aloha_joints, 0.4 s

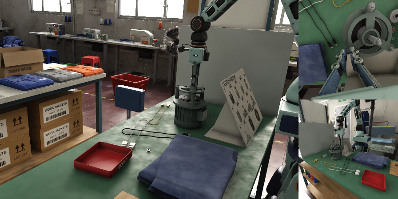R joints 0 23 -8 112 4 46 -21, 472 -46 213, 0 0 -100, 19 -98 0, 12. Torso joints 440. Base. Camera 64 1067 520, 48 -82 -31, -86 -51 5
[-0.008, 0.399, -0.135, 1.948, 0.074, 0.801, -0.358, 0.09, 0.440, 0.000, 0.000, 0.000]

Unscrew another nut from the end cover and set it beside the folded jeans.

[0.145, 0.394, 0.047, 1.949, -0.030, 0.795, -1.110, 0.00, 0.440, 0.000, 0.000, 0.000]
